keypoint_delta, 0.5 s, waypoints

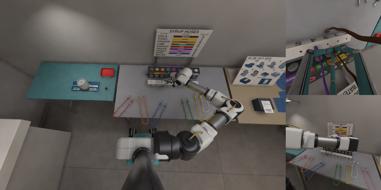R 196 1032 576, -42 85 31, -68 -53 51, 8, tips 0 -7 199, 11 5 199, -11 4 199. Base. Head 0 68. Camera 1144, 0 93 37, 100 1 0

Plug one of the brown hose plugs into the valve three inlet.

R499507506498500496509510489t500512496i478491491m519490492 B500500500
